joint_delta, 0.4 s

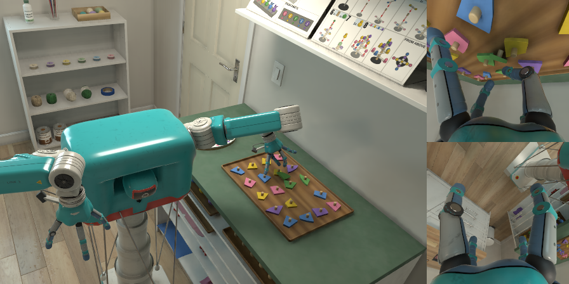R joints 115 78 -77 117 125 -97 -24, 341 -245 323, 0 0 -100, 0 100 0, 126, tips 0 -73 123, 72 0 123, 0 72 123, -72 0 123. L joints 101 75 122 119 109 83 8, 77 680 78, 51 30 -81, -85 1 -53, 24, tips 0 19 123, 95 0 110, 0 -18 123, -93 0 111. Torso joints 447. Base. Camera 1044 -319 1094, -69 44 -57, 48 87 9

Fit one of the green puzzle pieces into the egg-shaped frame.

Ri500500500m500500500r500500500 L531586514505518548559499i502500498m500500500r496500496 B500500500
